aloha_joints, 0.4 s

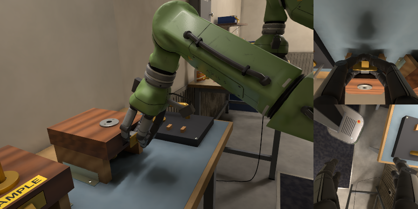R joints 5 -62 91 90 120 157 82, 344 -183 989, 3 12 -99, 88 47 8, 126, tips 18 -74 147, 18 74 147, -18 74 147, -18 -74 147. L joints 0 -38 60 95 135 115 67, 465 231 932, 38 11 -92, -29 96 -1, 0, tips 18 4 146, 18 -6 146, -18 -17 146, -18 14 146. Torso joints 748. Base. Camera 112 502 1157, 69 -65 -31, -70 -71 -6
[-0.001, -0.659, 1.042, 1.656, 2.362, 2.005, 1.166, 0.00, 0.018, 0.004, 0.146, 0.018, -0.006, 0.146, -0.018, -0.017, 0.146, -0.018, 0.014, 0.146, 0.087, -1.085, 1.583, 1.563, 2.089, 2.749, 1.432, 1.00, 0.018, -0.074, 0.147, 0.018, 0.074, 0.147, -0.018, 0.074, 0.147, -0.018, -0.074, 0.147, 0.748, 0.000, 0.000, 0.000]

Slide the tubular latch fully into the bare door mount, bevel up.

[-0.002, -0.661, 1.041, 1.658, 2.363, 2.004, 1.167, 0.13, 0.019, 0.021, 0.146, 0.018, -0.020, 0.146, -0.018, -0.019, 0.146, -0.018, 0.018, 0.146, 0.087, -1.085, 1.583, 1.564, 2.089, 2.749, 1.432, 1.00, 0.018, -0.074, 0.147, 0.018, 0.074, 0.147, -0.018, 0.074, 0.147, -0.018, -0.074, 0.147, 0.748, 0.000, 0.000, 0.000]
